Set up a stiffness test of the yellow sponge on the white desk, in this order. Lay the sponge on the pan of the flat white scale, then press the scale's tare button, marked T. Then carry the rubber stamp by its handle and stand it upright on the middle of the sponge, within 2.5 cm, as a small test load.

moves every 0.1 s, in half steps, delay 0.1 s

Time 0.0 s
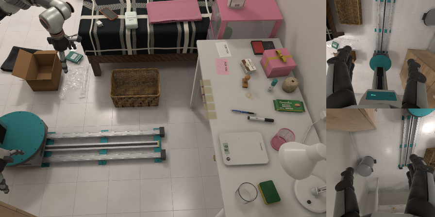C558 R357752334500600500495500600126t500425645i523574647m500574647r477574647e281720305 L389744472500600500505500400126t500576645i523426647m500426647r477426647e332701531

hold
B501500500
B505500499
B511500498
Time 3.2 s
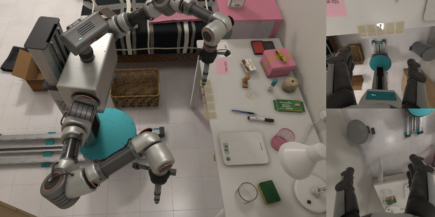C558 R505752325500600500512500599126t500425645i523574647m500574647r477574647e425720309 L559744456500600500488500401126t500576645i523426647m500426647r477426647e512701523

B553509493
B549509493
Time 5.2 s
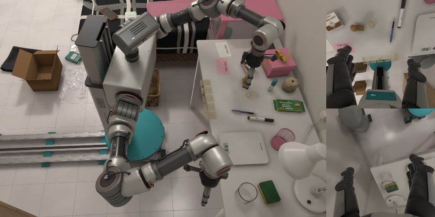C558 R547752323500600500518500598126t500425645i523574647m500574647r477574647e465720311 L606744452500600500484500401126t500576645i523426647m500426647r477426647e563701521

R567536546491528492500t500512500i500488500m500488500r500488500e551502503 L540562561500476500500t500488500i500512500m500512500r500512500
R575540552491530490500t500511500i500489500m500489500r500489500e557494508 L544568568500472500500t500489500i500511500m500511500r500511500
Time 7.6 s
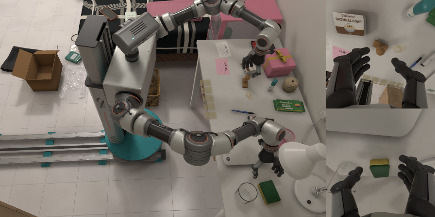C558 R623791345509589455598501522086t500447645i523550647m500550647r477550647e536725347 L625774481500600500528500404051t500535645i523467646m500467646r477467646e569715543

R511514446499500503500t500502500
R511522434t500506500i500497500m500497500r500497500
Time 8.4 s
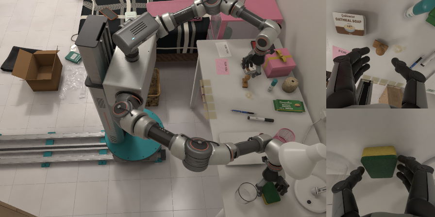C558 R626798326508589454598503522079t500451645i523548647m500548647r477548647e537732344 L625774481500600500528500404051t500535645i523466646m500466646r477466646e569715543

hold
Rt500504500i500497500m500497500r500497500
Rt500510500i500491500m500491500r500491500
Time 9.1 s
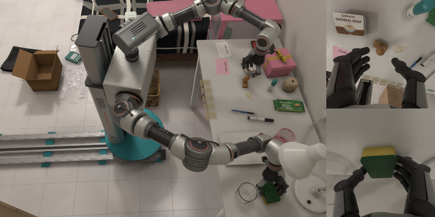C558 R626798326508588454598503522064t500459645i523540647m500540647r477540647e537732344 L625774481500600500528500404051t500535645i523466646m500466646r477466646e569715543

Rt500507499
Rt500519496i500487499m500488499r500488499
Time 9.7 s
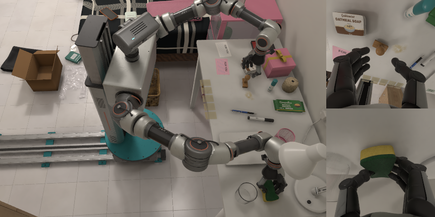C558 R625796329508588454598503522033t500478642i523529646m500528646r477526645e536732344 L625774481500600500528500404051t500535645i523466646m500466646r477466646e569715543

R480472586t500502501i500494500m500494500
R480476590t500501501i500496500m500496500r500498501e503470518
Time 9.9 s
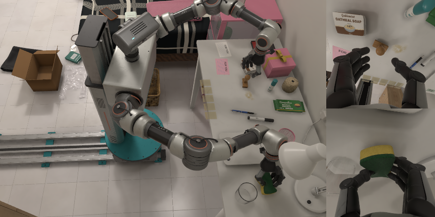C558 R623793338508588454598502522033t500476643i523527646m500527646r477525645e536729344 L625774481500600500528500404051t500535645i523466646m500466646r477466646e569715543

R482480583t500501500m500497500e505470522
R486482569t500502500
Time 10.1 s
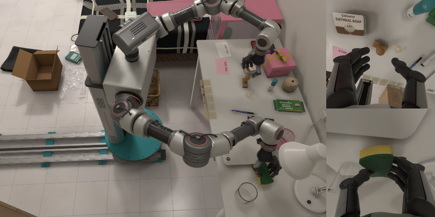C558 R621790348508588454598502522036t500474645i523528646m500527646r477525646e536726346 L625774481500600500528500404051t500535645i523466646m500466646r477466646e569715543

R489488554t500502500i500497500m500497500r500499500
R492494530t500502500m500498500
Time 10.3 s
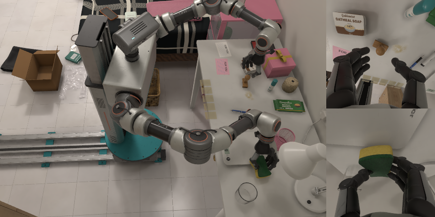C558 R619788355508588454598502522038t500472645i523528646m500527647r477525647e536723348 L625774482500600500528500404051t500535645i523466646m500466646r477466646e569715543

hold
Rt500503499r500499500
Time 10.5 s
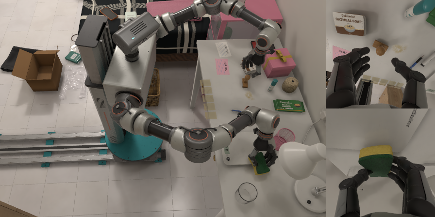C558 R619788357508588454598502522040t500470646i523529647m500528647r477526647e537722349 L625774482500600500528500404051t500535645i523466646m500466646r477466646e569715543

hold
R499500504501502502500i500497500r500499500
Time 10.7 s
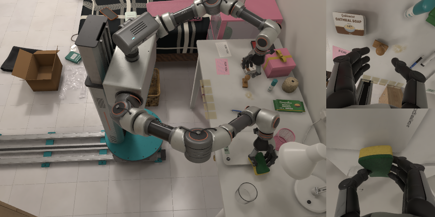C558 R619788357508588454598503522041t500469646i523529647m500528647r477526647e537722349 L625774481500600500528500404051t500535645i523466646m500466646r477466646e569715543

R489500526501508502500t500504499
R481500554500514500500
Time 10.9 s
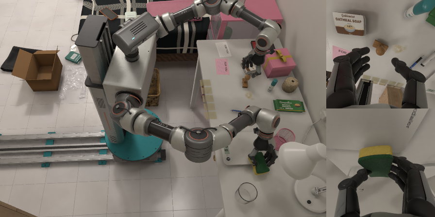C558 R618788358507589454598503520042t500468646i523529647m500528647r477526647e537722349 L625774481500600500528500404051t500535645i523466646m500466646r477466646e569715543

R473498575500518500500
R469500583500522500500e516486539
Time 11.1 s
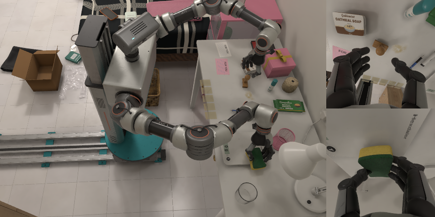C558 R616788365504589454599503514043t500468646i523529647m500528647r477526647e538722351 L625774481500600500528500404051t500535645i523466646m500466646r477466646e569715543

R472508573500522500500e516490537
R478516557500516500500e515498529
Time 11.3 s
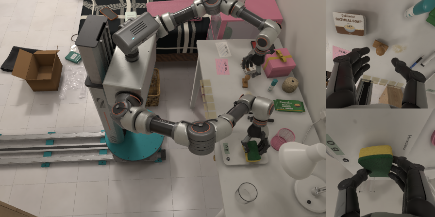C558 R612788374501588453600502506043t500468646i523529647m500528647r477526647e540720355 L625774482500600500528500404051t500535645i523466646m500466646r477466646e569715543

R486524536503508501500
R494526514503504501500
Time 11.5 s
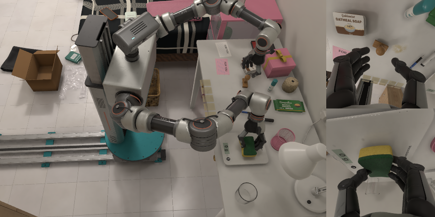C558 R610790380498588453600502501043t500468646i523529647m500528647r477526647e542720359 L625774482500600500528500404051t500535645i523466646m500466646r477466646e569715543

R499518504
R501506502500500500500
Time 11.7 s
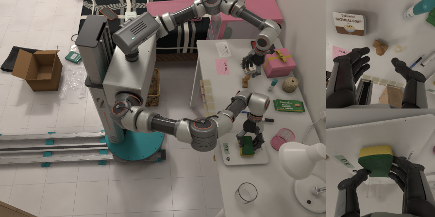C558 R609793381497589454600503500043t500468646i523529647m500528647r477527647e542721359 L625774481500600500528500404051t500535645i523466646m500466646r477466646e569715543

hold
Ri500497499
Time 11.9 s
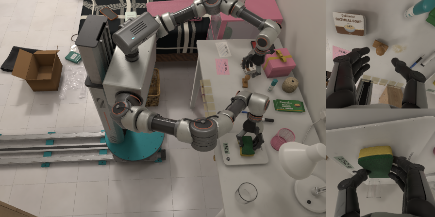C558 R609793381497589454600503500043t500468646i523529648m500528647r477527647e543722360 L625774481500600500528500404051t500535645i523466646m500466646r477466646e569715543

Rm500498499r500499499
Rt500499500i500502500m500503500r500505500
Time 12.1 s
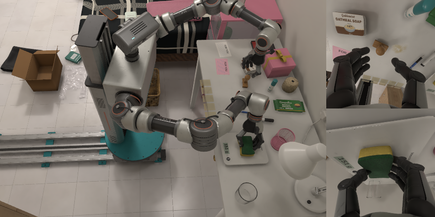C558 R609793381498589454600503500043t500468646i523529647m500528647r477527647e543722360 L625774481500600500528500404051t500535645i523466646m500466646r477466646e569715543

Rt500490500i500512500m500512500r500514500
Rt500484500i500518500m500518500r500519500
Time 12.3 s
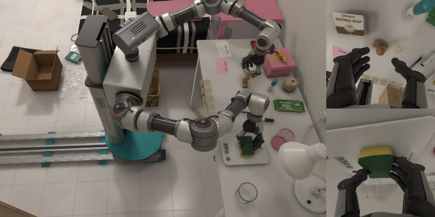C558 R609793381497589454600503500047t500466646i523531647m500530647r477529647e543722360 L625774481500600500528500404051t500535645i523466646m500466646r477466646e569715543

Rt500485499i500517499m500517499r500518499
Rt500488499i500511499m500511499r500511499
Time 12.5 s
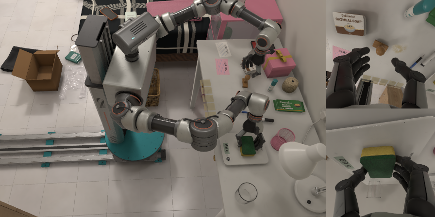C558 R609793381497589454600503500065t500458646i523541648m500541647r477541647e543722360 L625774481500600500528500404051t500535645i523466646m500466646r477466646e569715543

Rt500494499i500504499
Rt500498500m500501500r500501500
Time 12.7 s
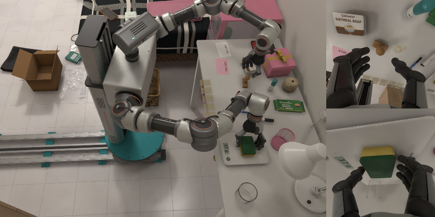C558 R610793381497589454600503500079t500451645i523548647m500548647r477547646e543722360 L625774481500600500528500404051t500535645i523466646m500466646r477466646e569715543

R499494498
R497468499
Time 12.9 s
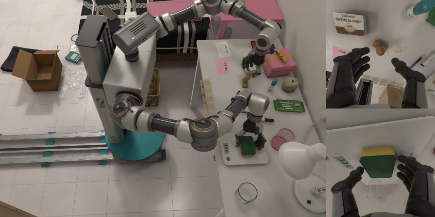C558 R609793381497589454600503500081t500450645i523548647m500548647r477548646e543722360 L625774481500600500528500404051t500535645i523466646m500466646r477466646e569715543

R491444497
R465442481500508500500
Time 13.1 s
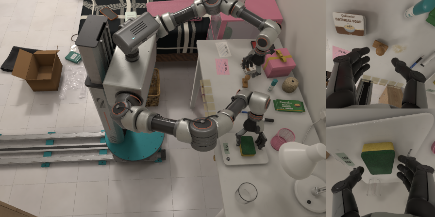C558 R609788381498589454600503500080t500450645i523548647m500548647r477548646e542720359 L625774481500600500528500404051t500535645i523466646m500466646r477466646e569715543

R439458464499516498500e457464455
R421482453499520498500e446470441
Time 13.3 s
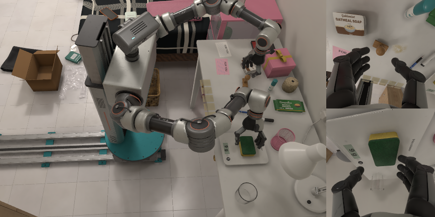C558 R604782378496589454600502496080t500450645i523548647m500548647r477548646e539717357 L625774482500600500528500404051t500535645i523466646m500466646r477466646e569715543

R411500450500522500500e445482435
R414506451500520500500
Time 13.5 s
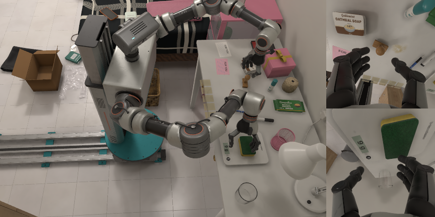C558 R595781373494589454599501489080t500450645i523548647m500548647r477548646e533713350 L625774481500600500528500404051t500535645i523466646m500466646r477466646e569715543

R421506455500518500500
R434506464500516500500
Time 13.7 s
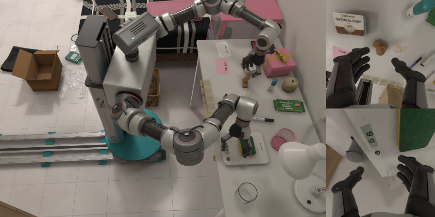C558 R586782368492589455598500482080t500450645i523548647m500548647r477548646e527712343 L625774481500600500528500404051t500535645i523466646m500466646r477466646e569715543

R452506473498512501500
R475502487499508503500
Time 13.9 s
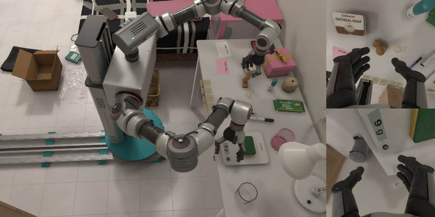C558 R579782364490589455597499477080t500450645i523548647m500548647r477548646e522712337 L625774481500600500528500404051t500535645i523466646m500466646r477466646e569715543

hold
hold
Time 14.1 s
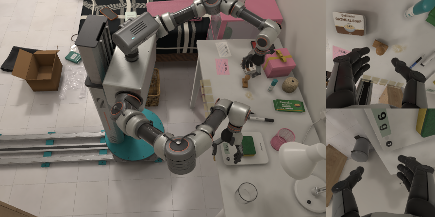C558 R577782363488589455597500474080t500450645i523548647m500548647r477548646e520712335 L625774481500600500528500404051t500535645i523466646m500466646r477466646e569715543

R500502500500500500500
hold
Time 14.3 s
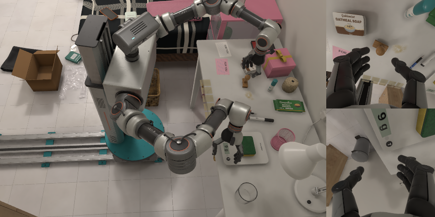C558 R577782363488588455597500474080t500450645i523548647m500548647r477548646e520712335 L625774482500600500528500404051t500535645i523466646m500466646r477466646e569715543

R497502499
R487516504
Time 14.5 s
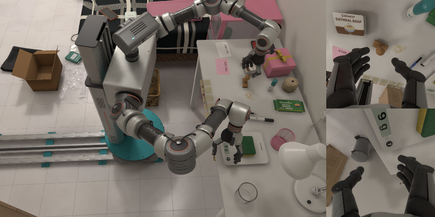C558 R577783363488589455597500474080t500450645i523548647m500548647r477548646e520712335 L625774481500600500528500404051t500535645i523466646m500466646r477466646e569715543

R477530507
R476540505
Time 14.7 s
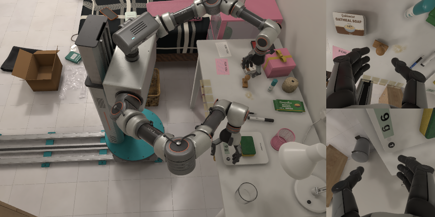C558 R575785364488588455597500474080t500450645i523548647m500548647r477548646e519713335 L625774482500600500528500404051t500535645i523466646m500466646r477466646e569715543

R484542503e503512495
R492536502e504510499
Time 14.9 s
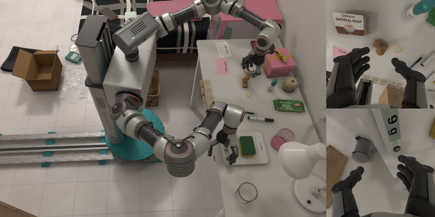C558 R573789364488588455597500474080t500450645i523548647m500548647r477548646e519715334 L625774481500600500528500404051t500535645i523466646m500466646r477466646e569715543

R497528503e504510499
R500516500
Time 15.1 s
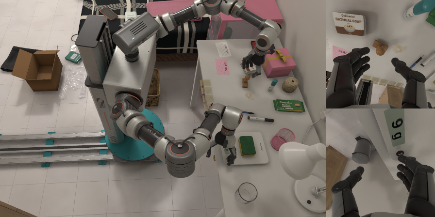C558 R572793364488588455597500474080t500450645i523548647m500548647r477548646e520716334 L625774482500600500528500404051t500535645i523466646m500466646r477466646e569715543

R500500500
R500478500
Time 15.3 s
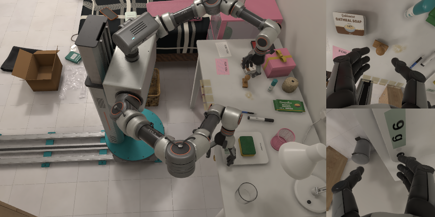C558 R572794364488588455597499474080t500450645i523548646m500548647r477548646e520716334 L625774482500600500528500404051t500535645i523466646m500466646r477466646e569715543

R497452499
R489440499
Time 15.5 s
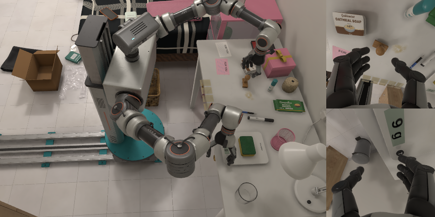C558 R572791364488589455597500474080t500450645i523548646m500548647r477548646e520715334 L625774481500600500528500404051t500535645i523466646m500466646r477466646e569715543

R479440500
R472458498
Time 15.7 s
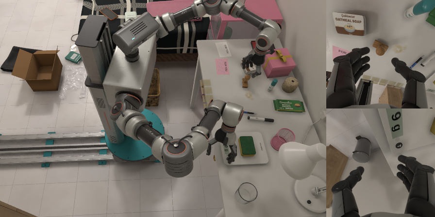C558 R570784364488589455597500475080t500450645i523548646m500548647r477548646e517713333 L625774482500600500528500404051t500535645i523466646m500466646r477466646e569715543

R472478498
R485490498
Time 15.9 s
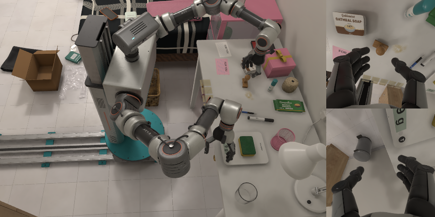C558 R567780364489589455597500475080t500450645i523548646m500548647r477548646e514711332 L625774481500600500528500404051t500535645i523466646m500466646r477466646e569715543

hold
R500500500
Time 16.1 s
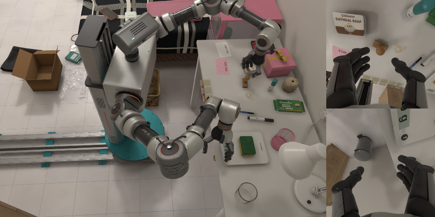C558 R566779364488589455597500474080t500450645i523548646m500548647r477548646e513710331 L625774481500600500528500404051t500535645i523466646m500466646r477466646e569715543

hold
L500504500
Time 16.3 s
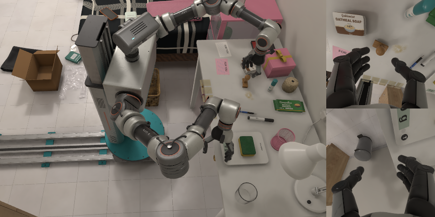C558 R566779364488589455597500474080t500450645i523548646m500548647r477548646e513710331 L625774482500600500528500404051t500535645i523466646m500466646r477466646e569715543

L499522498500504500500
L499544498500508500500
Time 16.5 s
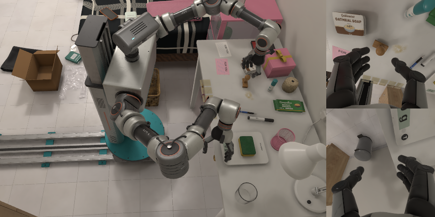C558 R566779364488589455597500474080t500450645i523548646m500548647r477548646e513710331 L625775481500600500528500404051t500535645i523466646m500466646r477466646e569715543

L501556497498510501500
L502556499498510501500
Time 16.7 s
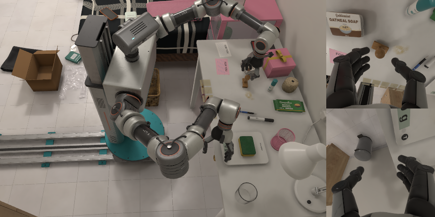C558 R566779364488589455597500474080t500450645i523548646m500548647r477548646e513710331 L625781481500600500524500403051t500535645i523466646m500466646r477466646e570717543

L500546500500508500500
L499532498500506500500e503506497
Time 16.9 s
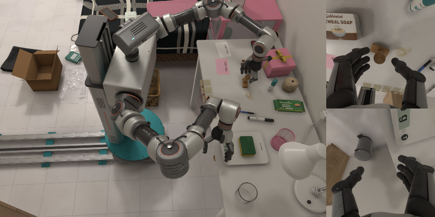C558 R566779364488589455597500474080t500450645i523548646m500548647r477548646e513710331 L625787481500600500521500402051t500535645i523466646m500466646r477466646e571720544

L499516498e501500497
hold
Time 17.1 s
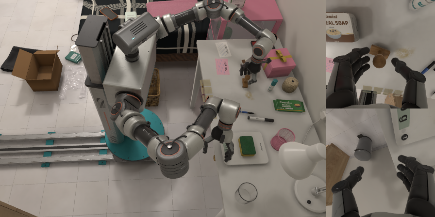C558 R566779364488589455597500474080t500450645i523548646m500548647r477548646e513710331 L625790481500600500519500402051t500535645i523466646m500466646r477466646e571721543

hold
hold
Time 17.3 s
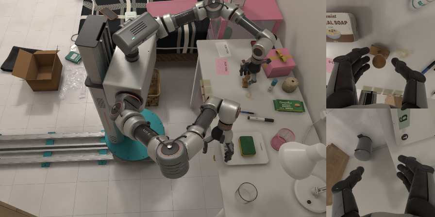C558 R566779364488589455597500474080t500450645i523548646m500548647r477548646e513710331 L625790481500600500519500402051t500535645i523466646m500466646r477466646e572721544

Lt500495500i500505500m500505500r500505500
Lt500489500i500511500m500511500r500511500
Lt500489500i500512500m500512500r500512500
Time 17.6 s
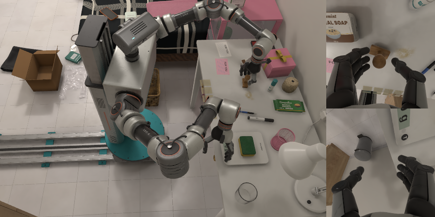C558 R566779364488589455597500474080t500450645i523548646m500548647r477548646e513710331 L625790481500600500519500402051t500535645i523467646m500467646r477467646e572721544

Li500507500m500507500r500507500
Lt500492498i500504499m500504499r500504499
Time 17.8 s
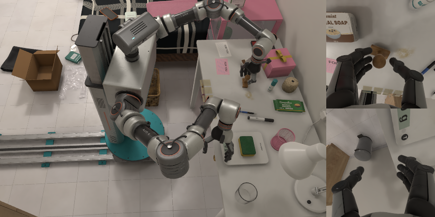C558 R566779364488589455597500474080t500450645i523548646m500548647r477548646e513710331 L625790481500600500519500402036t500528645i523474647m500474647r477474647e572721544

Lt500481493i500510497m500510497r500510497
Lt500471487i500516495m500516495r500516495
